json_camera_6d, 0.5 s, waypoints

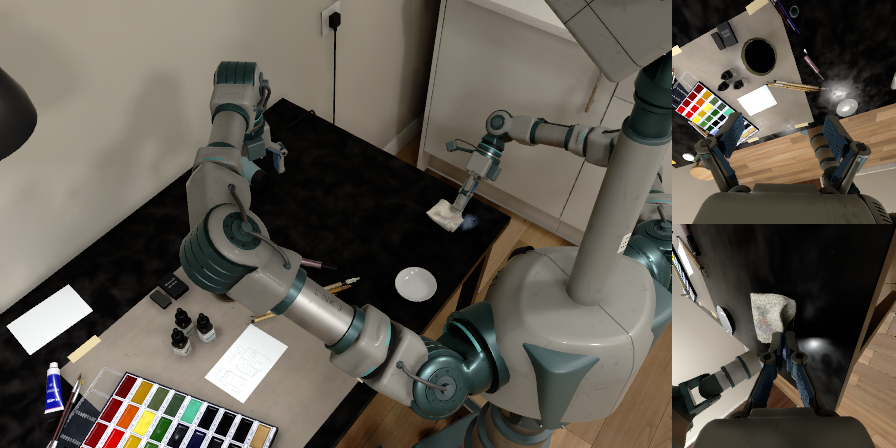R 308 -48 1564, -45 87 17, 44 5 90, 3. L -155 -84 1163, 0 64 77, 88 -36 30, 96. Camera 1197, 0 -64 -77
{"right": {"position": [0.308, -0.048, 1.564], "rotation": [-0.775, -0.483, 0.408, 0.439, 0.053, 0.897], "gripper": 0.003}, "left": {"position": [-0.155, -0.084, 1.163], "rotation": [-0.467, -0.681, 0.564, 0.884, -0.358, 0.301], "gripper": 0.096}}

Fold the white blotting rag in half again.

{"right": {"position": [0.305, -0.048, 1.544], "rotation": [-0.749, -0.513, 0.420, 0.443, 0.083, 0.893], "gripper": 0.004}, "left": {"position": [-0.155, -0.084, 1.163], "rotation": [-0.467, -0.682, 0.563, 0.884, -0.358, 0.300], "gripper": 0.096}}
